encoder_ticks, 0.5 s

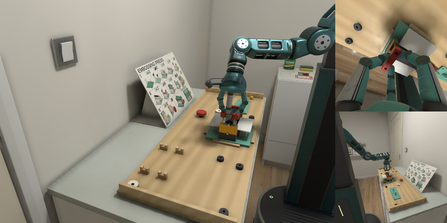R joints 69 30 62 38 -78 108, 322 -434 141, 1 0 -100, -100 1 -1, 26, tips 0 -14 154, 22 12 153, -22 13 153. Torso joints 841. Base. Camera 1168 -317 528, -83 -37 -42, -40 92 -1
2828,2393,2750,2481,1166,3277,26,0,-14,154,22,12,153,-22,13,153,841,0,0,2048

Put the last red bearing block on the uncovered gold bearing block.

2828,2405,2655,2495,1231,3224,11,0,10,140,13,8,149,-14,8,150,841,0,0,2048
